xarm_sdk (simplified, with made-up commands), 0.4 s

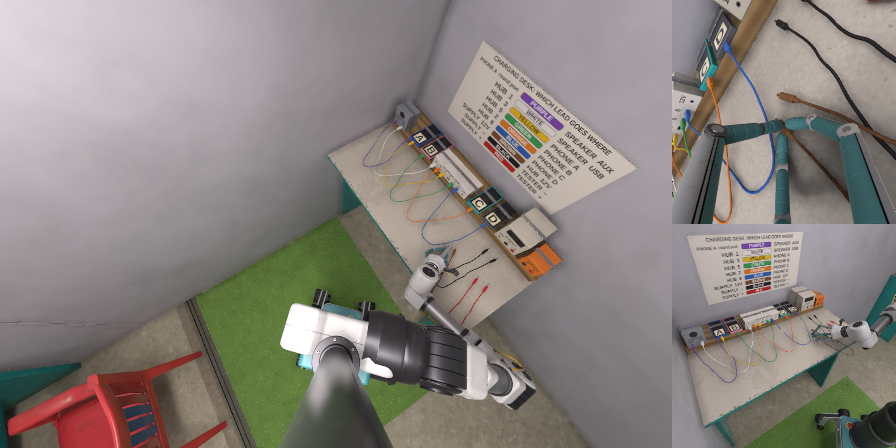R 446 -366 12, 65 -41 -64, -54 34 -77, 7, tips 0 -9 199, 10 3 199, -11 3 199. Base. Camera 27 5 1142, 35 9 -93, 24 -97 0
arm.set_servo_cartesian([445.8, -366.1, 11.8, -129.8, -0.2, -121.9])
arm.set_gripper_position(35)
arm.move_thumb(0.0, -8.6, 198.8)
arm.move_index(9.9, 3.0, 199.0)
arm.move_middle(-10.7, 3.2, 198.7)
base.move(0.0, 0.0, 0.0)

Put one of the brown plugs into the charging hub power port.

arm.set_servo_cartesian([446.3, -366.1, 31.7, -129.9, -0.2, -122.0])
arm.set_gripper_position(0)
arm.move_thumb(0.0, -6.0, 198.2)
arm.move_index(5.5, 3.1, 197.9)
arm.move_middle(-6.5, 3.0, 197.8)
base.move(0.0, -0.3, 0.0)
